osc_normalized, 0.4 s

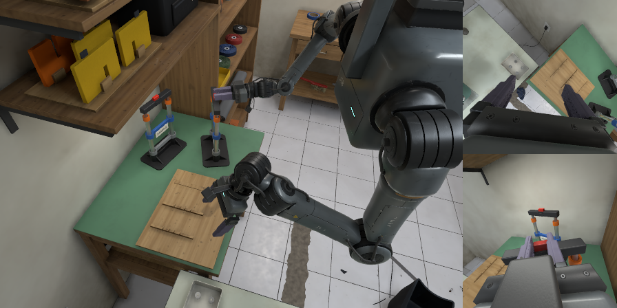R 452 -403 340, 98 19 -9, 19 -98 -2, 29. L 408 202 372, 42 5 -90, 36 -93 11, 94. Base. Camera 370 645 1088, 0 -69 -73, -100 -5 5

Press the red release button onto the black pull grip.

[-0.001, 0.003, -0.022, 0.000, 0.000, 0.000, 1.00, 0.000, 0.000, 0.000, 0.000, 0.000, 0.000, -1.00, 0.000, 0.000, 0.000]
